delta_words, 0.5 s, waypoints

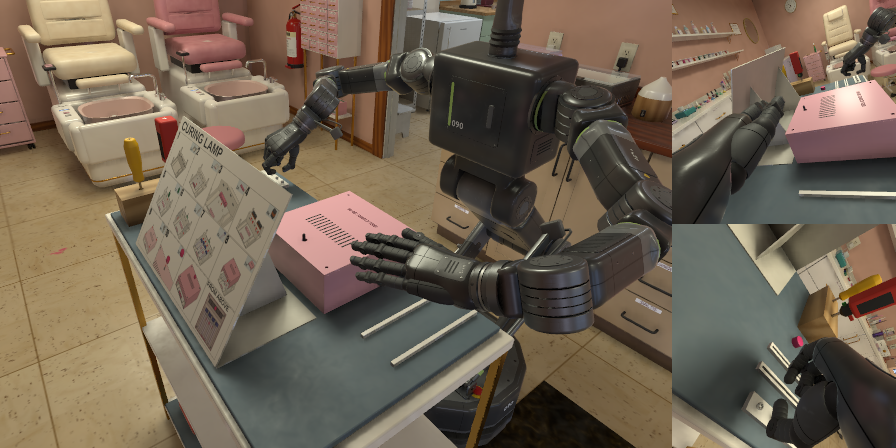R -147 521 1102, -23 95 19, -77 -6 -63, 9, tips 18 31 107, 18 66 108, 6 44 74, -10 41 66, -22 39 60. L 126 427 514, -19 85 49, 82 41 -40, 30, tips 55 -104 74, 27 -144 97, 4 -154 102, -17 -142 101, -40 -122 85. Base. Camera 577, 1 53 85, 100 -2 0

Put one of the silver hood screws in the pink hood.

R right 3 down 1 away 4 cw 1 close 2t500500500i500497500m500500501r500500500l501500500 L right 2 down 2 near 2 cw 2 tipleft 1t500500500i500501500m500500500r500497496l500500500 B500500500
